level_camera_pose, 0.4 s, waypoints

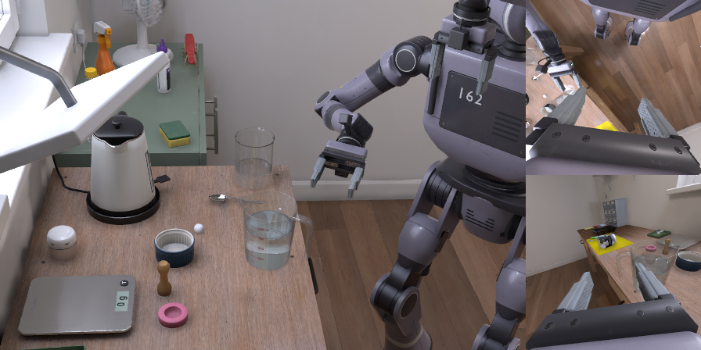R 191 900 1389, -34 20 -92, -94 -5 34, 76. L 416 617 1360, 0 100 0, 76 0 -65, 94. Camera 1057, 2 53 84, 100 -4 0
R548725597466520408406495534076 L604654590500600500576500435094

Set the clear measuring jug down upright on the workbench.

R548725597466519408406495534094
